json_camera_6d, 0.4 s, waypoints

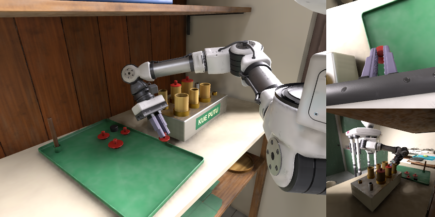R 2 81 689, 48 88 -9, -69 31 -65, 13. Base. Camera 420, -3 -92 -40
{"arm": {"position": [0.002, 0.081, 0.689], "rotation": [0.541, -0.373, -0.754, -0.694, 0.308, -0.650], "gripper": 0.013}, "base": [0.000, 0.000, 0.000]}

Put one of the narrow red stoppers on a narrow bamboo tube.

{"arm": {"position": [0.007, 0.035, 0.699], "rotation": [0.714, -0.500, -0.490, -0.319, 0.391, -0.863], "gripper": 0.000}, "base": [0.000, 0.000, 0.000]}
